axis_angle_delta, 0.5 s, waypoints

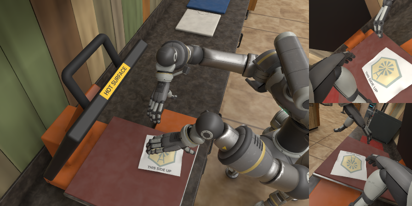R 767 -134 199, -19 25 -95, 81 58 -1, 81, tips 13 -31 89, 18 110 90, 3 111 91, -11 111 88, -26 105 70. L 834 28 205, -1 1 -100, -82 58 1, 81, tips 13 31 89, 18 -110 89, 3 -111 91, -11 -111 87, -25 -104 71. Camera 1052 384 892, -27 -61 -74, -92 40 1

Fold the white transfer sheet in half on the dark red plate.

right position: -1.0 -1.3 0.3; rotation: 0.25 0.04 0.97 9.3; thumb: 0.0 0.0 0.0; index: 0.0 0.0 0.0; middle: 0.0 0.0 0.0; ring: 0.0 0.0 0.0; little: 0.0 0.1 -0.1
left position: 0.9 -4.9 -0.6; rotation: -0.29 -0.95 0.08 0.2; thumb: 0.0 0.0 0.0; index: 0.0 -0.1 0.0; middle: 0.0 0.0 0.0; ring: 0.0 0.0 0.0; little: 0.0 -0.1 -0.1
